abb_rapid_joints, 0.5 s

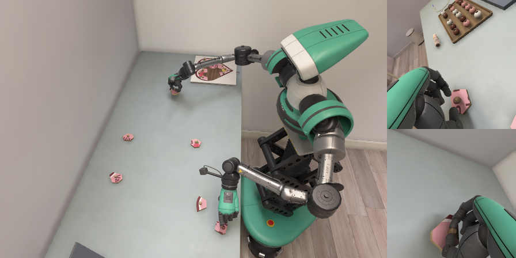R joints 60 61 -52 90 36 -84 77, 578 -445 871, 0 -1 -100, 59 -81 1, 1, tips 17 34 106, 19 56 109, 6 44 66, -10 41 59, -21 40 54. L joints 63 68 -63 113 42 -105 114, 476 381 870, 2 -1 -100, -23 -97 0, 10, tips 18 -29 107, 17 -66 108, 6 -43 74, -10 -40 66, -21 -39 59. Torso joints 226. Base. Camera 675 953 1942, -10 -70 -70, -99 14 0
T_ROB_R: MoveAbsJ [60.2,61.3,-52.2,90.0,36.2,-84.2,77.0], vmax, fine, tool0;
T_ROB_R: g_MoveTo 1.2;
T_ROB_R: Set_thumb [17.5,33.8,106.3];
T_ROB_R: Set_index [18.9,56.4,108.5];
T_ROB_R: Set_middle [6.2,43.6,66.1];
T_ROB_R: Set_ring [-9.7,40.7,59.4];
T_ROB_R: Set_little [-21.3,40.0,53.9];
T_ROB_L: MoveAbsJ [63.0,67.7,-62.6,112.6,42.3,-105.2,114.5], vmax, fine, tool0;
T_ROB_L: g_MoveTo 10.5;
T_ROB_L: Set_thumb [17.8,-28.9,106.8];
T_ROB_L: Set_index [17.4,-65.5,108.0];
T_ROB_L: Set_middle [6.0,-43.1,74.2];
T_ROB_L: Set_ring [-9.6,-39.9,65.7];
T_ROB_L: Set_little [-21.0,-39.3,59.3];
Set_torso [225.8];
Set_base [0.0,0.0,0.0];

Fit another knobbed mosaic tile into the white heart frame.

T_ROB_R: MoveAbsJ [49.9,82.5,-48.8,89.9,76.9,-46.7,11.9], vmax, fine, tool0;
T_ROB_R: g_MoveTo 0.4;
T_ROB_R: Set_thumb [17.6,36.3,105.2];
T_ROB_R: Set_index [19.5,52.6,106.7];
T_ROB_R: Set_middle [6.2,43.7,66.0];
T_ROB_R: Set_ring [-9.9,40.9,59.1];
T_ROB_R: Set_little [-20.9,40.0,54.0];
T_ROB_L: MoveAbsJ [62.5,67.6,-61.5,109.1,44.1,-108.4,118.7], vmax, fine, tool0;
T_ROB_L: g_MoveTo 10.9;
T_ROB_L: Set_thumb [17.7,-28.9,106.8];
T_ROB_L: Set_index [17.4,-65.3,107.9];
T_ROB_L: Set_middle [6.0,-43.2,74.4];
T_ROB_L: Set_ring [-9.6,-40.3,65.5];
T_ROB_L: Set_little [-21.6,-39.6,59.1];
Set_base [0.0,0.2,0.0];
